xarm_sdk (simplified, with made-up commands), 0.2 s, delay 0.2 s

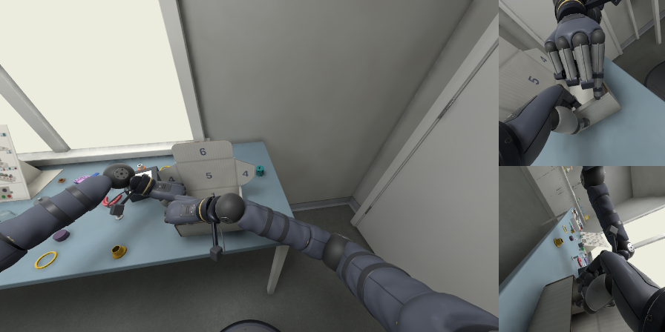R 442 184 86, 45 39 -80, -9 92 39, 0, tips 21 44 80, 17 51 125, 6 44 74, -10 40 67, -22 39 60. L 501 189 48, 3 -14 -99, -5 99 -14, 0, tips 14 -36 126, 17 -55 124, 6 -46 60, -11 -43 56, -22 -42 51. Base. Camera 128 -10 551, 76 -8 -64, -10 -99 0
right.set_servo_cartesian([442.3, 184.4, 86.4, 154.1, 26.8, 173.6])
right.set_gripper_position(0)
right.move_thumb(20.7, 44.1, 80.2)
right.move_index(16.7, 50.6, 125.4)
right.move_middle(5.8, 43.6, 73.9)
right.move_ring(-10.1, 39.8, 66.7)
right.move_little(-22.3, 39.2, 59.5)
left.set_servo_cartesian([500.9, 189.4, 48.4, -171.9, 1.3, -177.0])
left.set_gripper_position(0)
left.move_thumb(13.9, -35.9, 125.7)
left.move_index(16.5, -54.7, 124.2)
left.move_middle(6.1, -46.1, 60.4)
left.move_ring(-10.5, -43.0, 55.7)
left.move_little(-21.8, -41.7, 50.7)
base.move(0.0, 0.0, 0.0)

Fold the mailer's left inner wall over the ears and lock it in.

right.set_servo_cartesian([451.9, 169.7, 100.9, 158.6, 23.6, 175.0])
right.move_thumb(20.7, 44.1, 80.0)
right.move_index(17.7, 46.5, 124.4)
right.move_middle(5.8, 43.6, 73.8)
right.move_ring(-9.8, 39.5, 67.2)
right.move_little(-22.3, 39.2, 59.4)
left.set_servo_cartesian([501.3, 187.9, 29.5, -171.8, 0.1, -177.2])
left.set_gripper_position(4)
left.move_thumb(17.0, -60.1, 116.8)
left.move_index(18.7, -42.0, 118.8)
left.move_middle(6.0, -45.4, 62.7)
left.move_ring(-10.3, -42.8, 55.9)
left.move_little(-21.4, -41.7, 50.7)
